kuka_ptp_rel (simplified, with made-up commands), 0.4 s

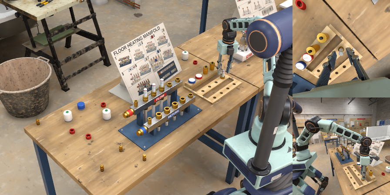R joints 38 56 31 68 -28 63 8, 613 -223 67, 0 0 -100, -23 -97 0, 41. Torso joints 323. Base. Camera -743 958 1253, 70 -36 -62, -46 -89 0

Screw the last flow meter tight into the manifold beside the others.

PTP_REL {A1 -0.39, A2 2.06, A3 -1.08, A4 0.57, A5 -0.52, A6 -2.75, A7 0.29}
